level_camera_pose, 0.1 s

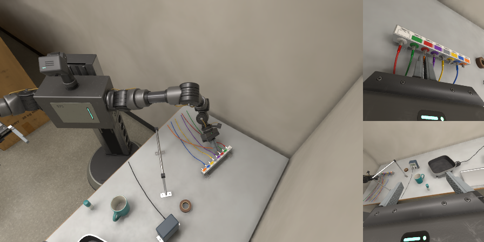R -662 719 414, 77 39 -51, -56 5 -82, 110. L 213 1099 651, 40 61 -68, -71 -26 -65, 5. Base. Camera 1144, 0 78 62, 100 0 0
R334680354577539449444505418110 L553775413540561432429474435005 B500500500

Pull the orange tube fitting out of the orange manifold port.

R335680354 L554775411541561432429474435000
